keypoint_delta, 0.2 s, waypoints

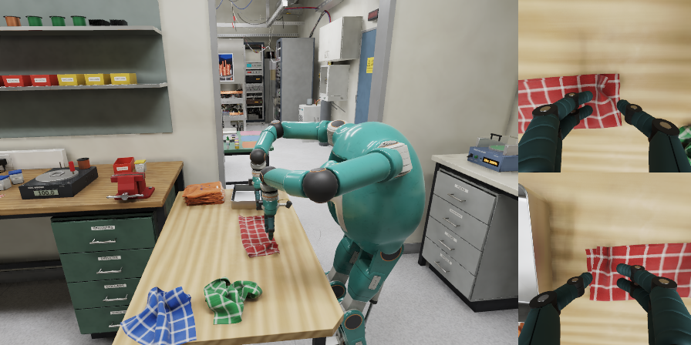R -11 587 1267, 0 100 0, 19 0 -98, 34, tips 0 -26 145, 12 25 147, -12 25 147. L 33 587 1010, 0 100 1, 4 1 -100, 34, tips 0 26 146, 12 -25 147, -12 -25 147. Base. Camera 668, -1 32 95, 100 2 0

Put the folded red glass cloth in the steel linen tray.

R499490500500500500500500500t500500500i500500500m500500500 L498491500500500495500500504t500500500i500500500m500500500 B500500500
